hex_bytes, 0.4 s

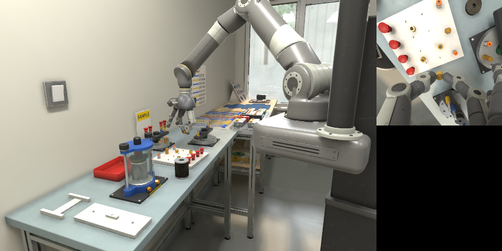R -21 279 1153, -2 100 2, -60 -3 80, 12, tips 0 -18 176, 30 110 168, 0 17 179, -30 115 165. Base. Camera 1257, -1 22 98, 100 3 0

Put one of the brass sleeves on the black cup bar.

39E96F720800800800FFF8008008008007F57F48008008008007D4822800800800
